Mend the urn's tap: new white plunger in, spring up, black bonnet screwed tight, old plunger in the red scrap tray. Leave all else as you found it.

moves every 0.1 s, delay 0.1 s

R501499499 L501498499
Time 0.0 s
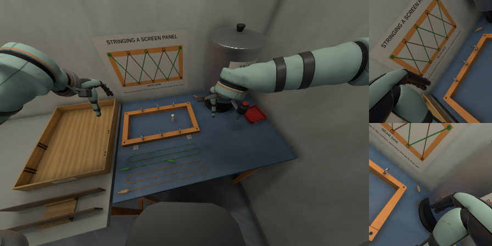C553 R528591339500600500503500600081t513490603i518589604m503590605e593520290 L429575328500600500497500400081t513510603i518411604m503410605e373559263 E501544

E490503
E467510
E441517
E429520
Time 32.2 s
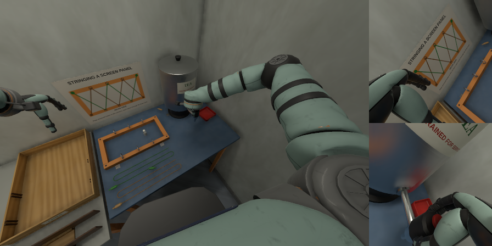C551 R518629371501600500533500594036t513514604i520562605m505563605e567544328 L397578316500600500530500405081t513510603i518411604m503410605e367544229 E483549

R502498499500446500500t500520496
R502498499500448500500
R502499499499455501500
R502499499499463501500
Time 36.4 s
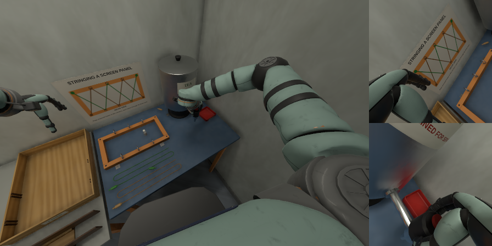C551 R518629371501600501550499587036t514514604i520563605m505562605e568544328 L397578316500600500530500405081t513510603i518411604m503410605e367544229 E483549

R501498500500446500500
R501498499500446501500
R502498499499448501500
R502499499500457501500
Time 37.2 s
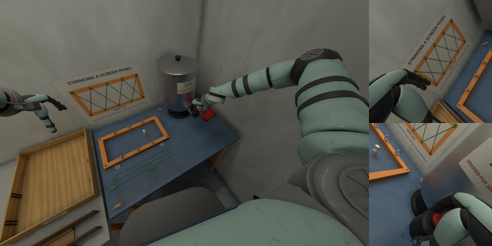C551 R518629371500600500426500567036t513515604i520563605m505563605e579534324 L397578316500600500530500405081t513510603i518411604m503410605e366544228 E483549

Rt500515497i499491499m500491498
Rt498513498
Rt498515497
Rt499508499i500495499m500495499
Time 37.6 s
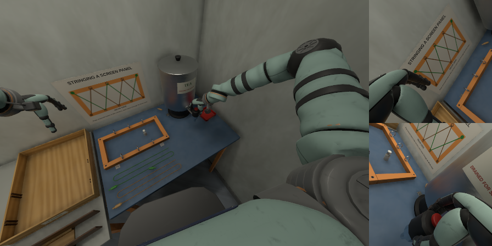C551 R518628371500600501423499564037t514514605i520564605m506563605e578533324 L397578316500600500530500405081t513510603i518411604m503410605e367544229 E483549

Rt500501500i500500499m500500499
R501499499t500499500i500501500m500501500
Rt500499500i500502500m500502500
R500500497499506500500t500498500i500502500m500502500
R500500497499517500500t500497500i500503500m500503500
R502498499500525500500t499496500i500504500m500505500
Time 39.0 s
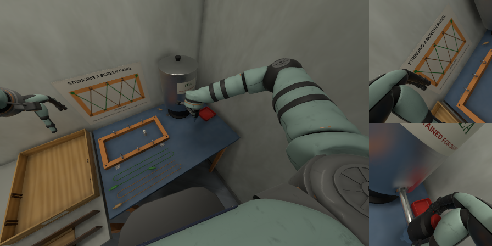C551 R518629372499600500561500579049t513509605i520570605m506570605e565547329 L397578316500600500530500405081t513510603i518411604m503410605e367544229 E483549

R500499498500553499500
R500499498499535499500
R500498498499513499500
hold
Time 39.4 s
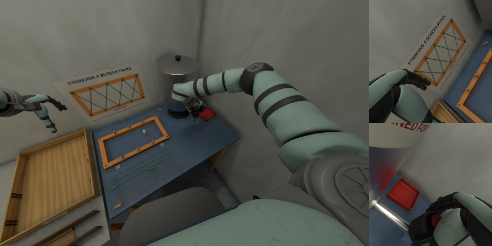C551 R518629371500600500593500538049t513509605i520570605m506570605e554550329 L397579316500600500530500405081t513510603i518411604m503410605e367544229 E483549

hold
R501499499t500501500i500498500m500498500
Rt500505500i500495500m500495500
hold
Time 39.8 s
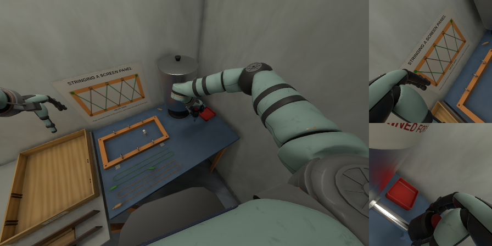C551 R518629371500600500593500538047t513509605i520569605m506569605e553550330 L397578316500600500530500405081t513510603i518411604m503410605e367544229 E483549

Rt500505500i500495500m500495500
Rt500504500i500495500m500495500
R501499499500496500500t500499500i500495500m500495500
R501499499500478500500t500503500i500499500m500498500
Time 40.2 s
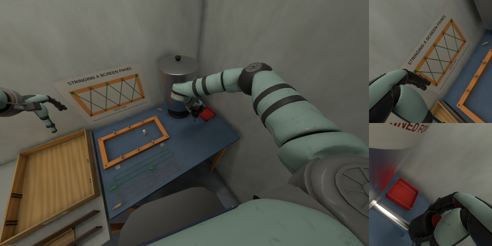C551 R518629371501600500592500539039t513513605i520564605m506564606e553550329 L397578316500600500530500405081t513510603i518411604m503410605e367544229 E483549

R501498499500459500500t500511498i499496499m500496498
R501498499500450500500t501519496i499493498m499493497
R501499499500447501500t501520495i499491498m499492497
R501498500500446501500t501520496i499489499m500491498
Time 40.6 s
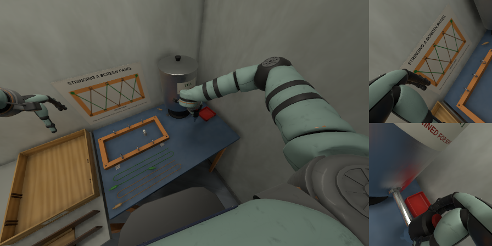C551 R518629371501600500552499586036t513514604i520563605m505563605e563546329 L397578316500600500530500405081t513510603i518411604m503410605e367544229 E483549

R502498500500446501500i499489498
R502498500500446501500
R501498499500448501500t500519496
R501499499500457501500
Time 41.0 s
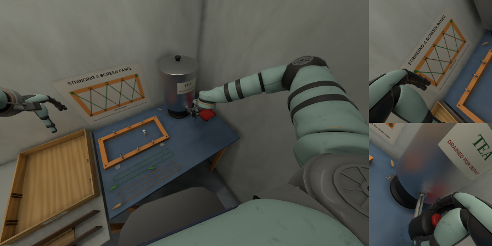C551 R518629371501600500462500593036t513515604i520563605m506563605e582542324 L397578316500600500530500405081t513510603i518411604m503410605e366544229 E483549

R501499499500467501500
R501499498499471500500
R501499499499475500500
R502498500501487501500t502518496m500489497
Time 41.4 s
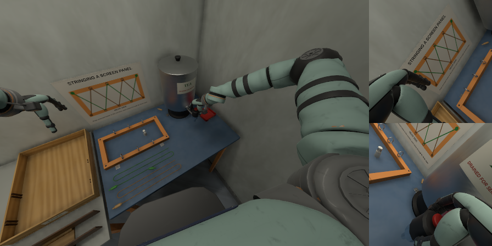C551 R518629371500600500425500566035t511515604i520563605m505564605e579535324 L397578316500600500530500405081t513510603i518411604m503410605e366544229 E483549

hold
hold
hold
Rt501512498i499493499m500493498
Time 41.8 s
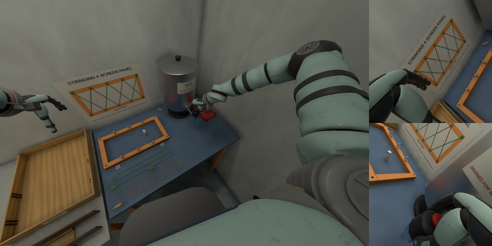C551 R518629371499600501423499564036t513515604i520563605m506563605e579534324 L397578316500600500530500405081t513510603i518411604m503410605e367544229 E483549

Rt500503500i500498500m500498500
Rt500499500i500501500m500501500
R501499498499502500500t500499500i500501500m500501500
R500500498499512499500t500498500i500502500m500502500
R501499499500523499500t500497500i500502500m500502500
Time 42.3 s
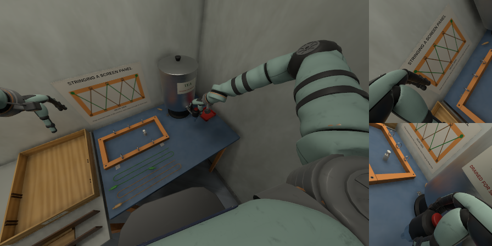C551 R518629371500600499428501569040t513513605i521566605m506566606e582537324 L397578316500600500530500405081t513510603i518411604m503410605e367544229 E483549

R502498500501528500500t500495500i500505500m500505500
R501498500501534501500
R500498500501544500500t500498500i499502500m500503500
R499498500501551500500
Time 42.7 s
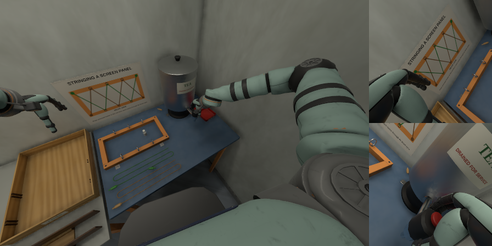C551 R518629371500600500474500597049t513509605i520570605m506570606e582545324 L396578316500600500530500405081t513510603i518411604m503410605e366544229 E483549

R499498499501553500500
R499499499500554499500m500499500
R500499499500554499500e452502511
R500499498500554499500e450499508
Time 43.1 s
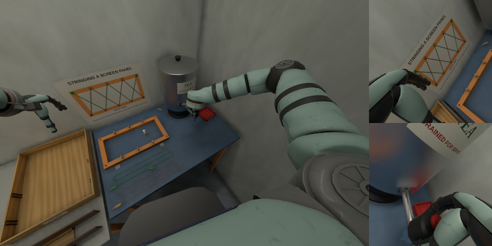C551 R518628372499600500554500584048t513509605i520570605m506570606e567547328 L397578316500600500530500405081t513510603i518411604m503410605e367544229 E483549

R500498498500554499500
R500497498500544499500
R500498498499522499500
hold
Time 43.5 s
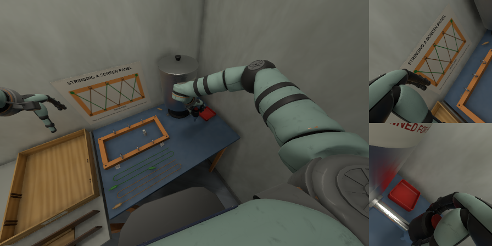C551 R518628371500600500592500538048t513509605i520570605m506570606e553548329 L397578316500600500530500405081t513510603i518411604m503410605e367544229 E483549

hold
Rt500502500i500498500m499497500
Rt500505500i500495500m499494500
R501499500
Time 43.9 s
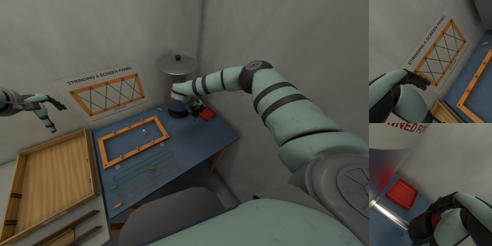C551 R518628371501600500592500538044t513510605i520568605m505567606e553548329 L397578316500600500530500405081t513510603i518411604m503410605e367544229 E483549

Rt500504500i500495500m500494500
Rt500499500i500495500m500494500
R501499499501497500500t500499500i500495500m500499500
R501499499501478500500t500504500i500499500m500498499
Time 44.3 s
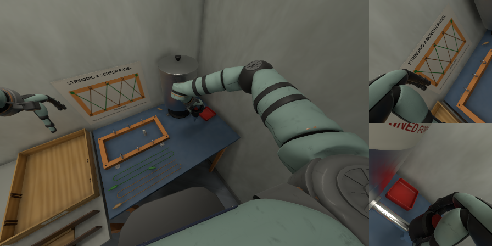C551 R518628371501600500592499539039t512512605i520563606m505563606e553548329 L397578316500600500530500405081t513510603i518411604m503410605e367544229 E483549

R501498499500459500500t501512498i500496499m500494498
R501498499499450500500t501520496i499492498m500491497
R501499499500447500500t501520496i499491498m500490497
R501498499500446501500t501520496i499489498m500489497
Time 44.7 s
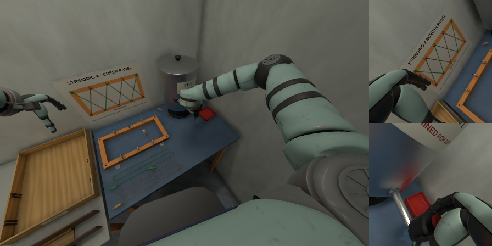C551 R518628371501600500552499586036t513514604i520563605m505562605e562544329 L397578316500600500530500405081t513510603i518411604m503410605e367544229 E483549

R501498499499446501500
R502499499500446501500
R502498499500448501500t500519496
R501499498500456500500
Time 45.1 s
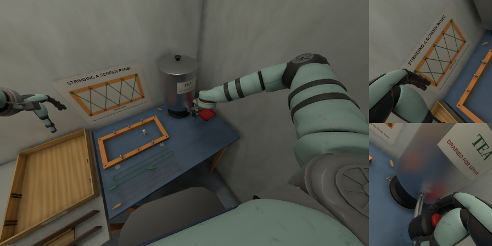C551 R518628371500600501472500596035t514514605i520563605m505562605e579542325 L397578316500600500530500405081t513510603i518411604m503410605e366544229 E483549

R501499498499464500500
R501500497498468501500
R502499499500477501500
R503498500501490501500
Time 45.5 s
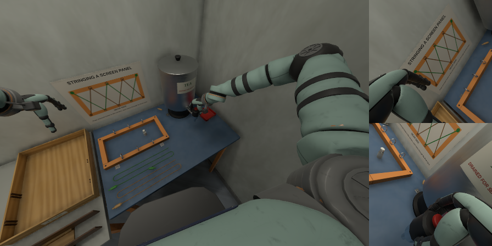C551 R518628371500600500424500565035t512515604i520563605m505563606e578533324 L397578316500600500530500405081t513510603i518411604m503410605e367544228 E483549

R502498500
hold
hold
Rt500510498i499494499m500494498
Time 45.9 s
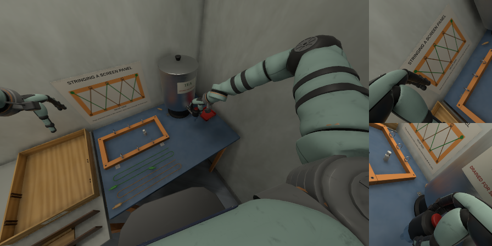C551 R518628371499600500423499564035t513515604i521563605m505562606e577532324 L397578316500600500530500405081t513510603i518411604m503410605e367544229 E483549

Rt499500500i499500500m500499500
Rt500499500i500501500m500501500
R501499498500502499500t500499500i500501500m500502500
R501500497500511499500t500498500i500502500m500502500
R502500498500521500500t500497500i500502500m500502500
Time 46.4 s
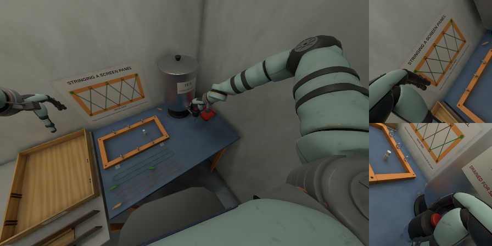C551 R518628371500600500425500566040t514512605i521565606m505565606e581536324 L397578316500600500530500405081t513510603i518411604m503410605e367544229 E483549

R503498500501527500500t500495500i500505500m500506500
R501498500501531500500t499497500i499505500m500506499
R500498500500541500500i499503500m501503499e487508506
R499498500500550500500
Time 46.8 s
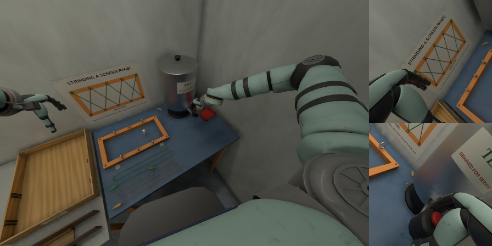C551 R518628371500600500454500589048t513509605i520569606m505570606e584543323 L397578316500600500530500405081t513510603i518411604m503410605e366544229 E483549

R499498500501554500500
R499499499501554499500
R500499498500554499500i500499500
R500498498500554499500
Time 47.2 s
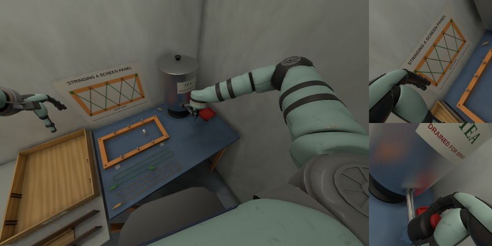C551 R518628372499600500531500595049t513508605i520570606m506570605e572545327 L397578316500600500530500405081t513510603i518411604m503410605e367544229 E483549

R500499499500554499500
R500499498500548499500
R500498498500527499500
hold
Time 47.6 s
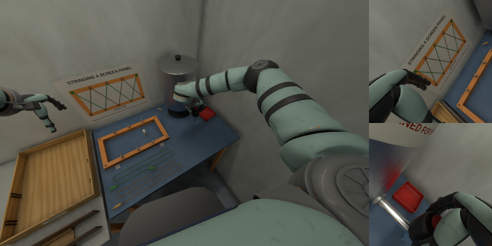C551 R518628371500600500592500540049t513508605i520570606m506570605e554549329 L397578316500600500530500405081t513510603i518411604m503410605e367544229 E483549

hold
Rt500501500m500499500
Rt500505500i500496500m500495500
R501499499
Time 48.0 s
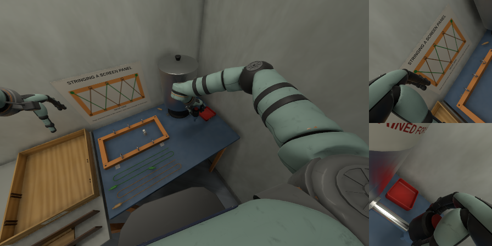C551 R518628371500600500592500538048t513509605i520569606m506570605e553549329 L397578316500600500530500405081t513510603i518411604m503410605e367544229 E483549

Rt500505500i500495500m500495500
Rt500504500i500495500m500495500
R501499499500498500500t500499500i500494500m500495500
R501498499500489500500t500500499i500499500m499500500
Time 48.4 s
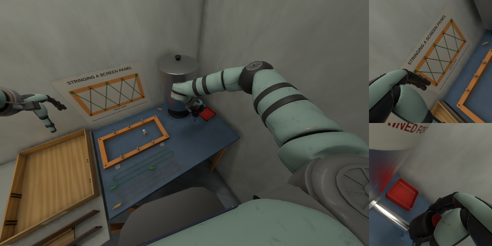C551 R518628371501600500592499538039t513513605i520565606m506565605e553549329 L397578316500600500530500405081t513510603i518411604m503410605e367544229 E483549

R501498499500477500500t500508499i500497499m500497499
R501499499500463500500t501517497i499494498m500495498
R501499499500454500500t501521496i499491498m500492498
R502498499500450500500t500519496
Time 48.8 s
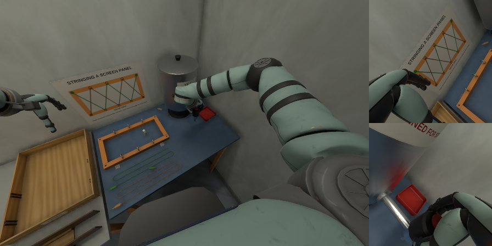C551 R518628371501600500574499567037t513513604i520563605m505563605e559546329 L397578316500600500530500405081t513510603i518411604m503410605e367544228 E483549

R502498499500449501500t500519496i499490499m500491498
R502499499499449501500
R502498499500453500500i499490498
R502496499500471501500
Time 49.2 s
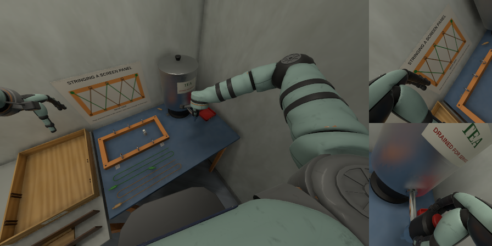C551 R518628371501600500506500600036t514515604i520563606m505563605e575542326 L397578316500600500530500405081t513510603i518411604m503410605e367544229 E483549

R502495500500490501500
hold
hold
hold
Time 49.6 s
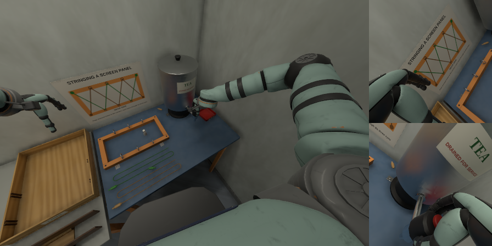C551 R518627371500600501480499598036t513515604i520562605m506563605e581541324 L397578316500600500530500405081t513510603i518411604m503410605e367544229 E483549

hold
R501487499
R501477498
R500476494500501500500
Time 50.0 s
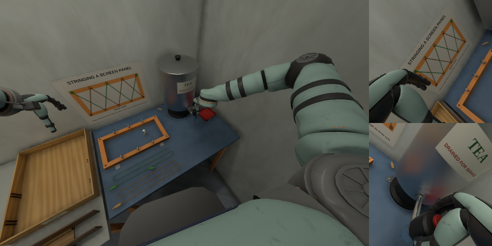C551 R518625371500600501480499598036t513515604i520562605m506563605e581540324 L397578316500600500530500405081t513510603i518411604m503410605e367544229 E483549

R498479490500504500500
R496485483499509500500
R495492478499514500500
R494500476500517500500
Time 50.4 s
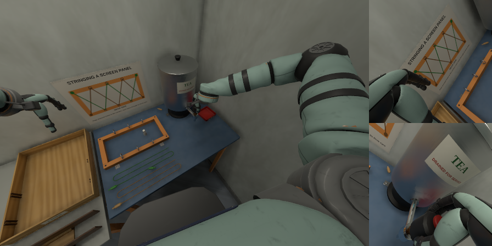C551 R517616367500600500487499599035t513515604i520562605m506563605e582535323 L397578316500600500530500405081t513510603i518411604m503410605e366544229 E483549

R494506475500518499500
R495513479500518499500
R496520483500518500500
R498526487500518500500
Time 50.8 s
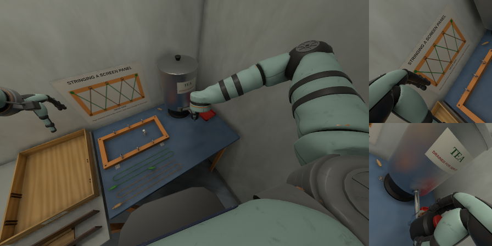C551 R515619357500600501514499599035t513515604i520562605m506563605e574536326 L397578316500600500530500405081t513510603i518411604m503410605e367544229 E483549

R499529490500518500500
R499529491500518500500e471516506
R499529491500518500500e467512504
R499529492500518500500e470516502
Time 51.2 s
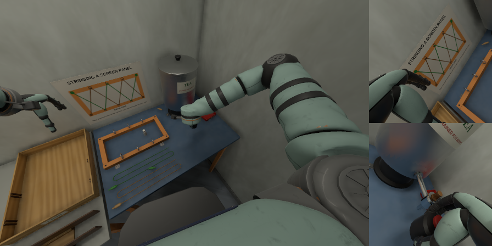C551 R513632352500600500541500591035t513515604i520562605m506563605e563544329 L397578316500600500530500405081t513510603i518411604m503410605e367544229 E483549

R498528492500518500500e472519500
R499529491500518500500e476524499
R499528492500517500500e482527497
R500526493500513500500e488527496
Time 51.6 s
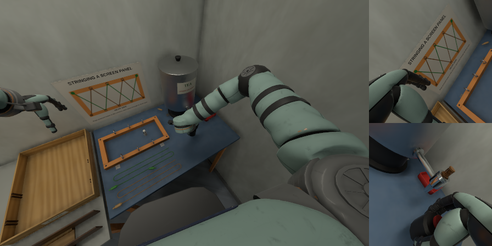C551 R513648349500600500568500574035t513515604i520562605m506563605e550556329 L397578316500600500530500405081t513510603i518411604m503410605e367544229 E483549

R500522495500509500500 Le500505502
R501520497
R501518499501501500500
R501512499
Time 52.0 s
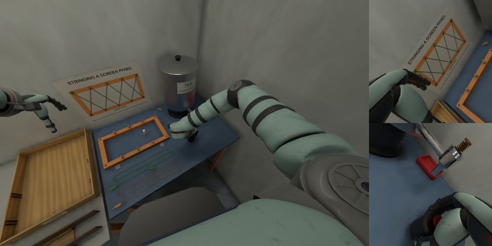C551 R512659347501600500576499565035t513515604i520562605m506563605e546564327 L397578316500600500530500405081t513510603i518411604m503410605e367545229 E483549

R501507499500500501500
hold
hold
Ri499492499m500490497
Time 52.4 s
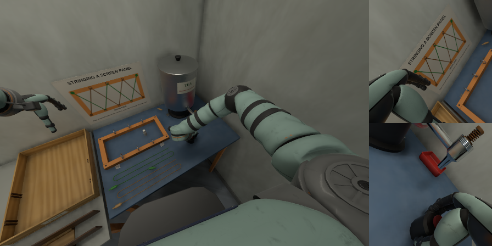C551 R512662347500600500576500565035t513515604i520562605m506563605e546566327 L397578316500600500530500405081t513510603i518411604m503410605e367545229 E483549

hold
Rt501514498i499494499m500492498
Rt500505499i500498499m500497499
Rt500499500i500501500m500501500
Rt500499500
R501498499t500499500i500502500m500502500
R501489499t500498500i500503500m500503500
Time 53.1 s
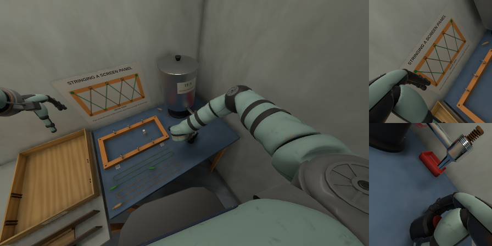C551 R512662347500600500576500565039t512512604i520563605m506565605e546566327 L397578316500600500530500405081t513510603i518411604m503410605e367545229 E483549

R501480500t500495500i500507500m500506500
R501476500t500493500i500509500m500507500
R501475500
R502473501500498500500
